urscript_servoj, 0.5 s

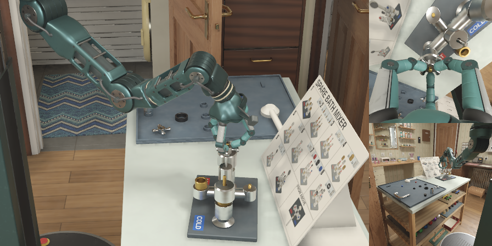R joints 34 52 74 25 -94 148, 581 -287 139, 0 0 -100, -99 -12 0, 18, tips 0 -18 136, 15 8 136, -15 9 136. Torso joints 607. Base. Camera 468 -1632 956, 0 88 -48, 100 -1 -1
servoj([0.5992, 0.9156, 1.2925, 0.4348, -1.6363, 2.5808])
rq_move(224)
set_thumb([0.000, -0.018, 0.136])
set_index([0.015, 0.008, 0.136])
set_middle([-0.015, 0.009, 0.136])
set_torso([0.607])
set_base([0.000, 0.000, 0.0000])

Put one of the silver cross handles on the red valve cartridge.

servoj([0.5989, 0.9011, 1.2572, 0.4325, -1.6014, 2.5638])
rq_move(250)
set_thumb([0.000, -0.013, 0.134])
set_index([0.007, 0.002, 0.132])
set_middle([-0.007, 0.006, 0.133])
set_base([0.000, 0.000, 0.0004])
